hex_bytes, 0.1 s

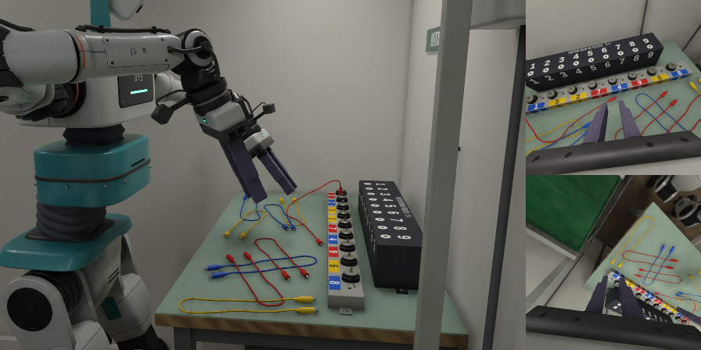R -13 220 824, 39 91 16, -37 0 93, 26. L 72 318 1236, 60 79 -13, -22 0 -98, 26. Base. Camera 1251, 0 22 97, 100 -1 0

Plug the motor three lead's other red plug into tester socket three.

800800800800800800CB57B77FB8F1800800800CBC800800800
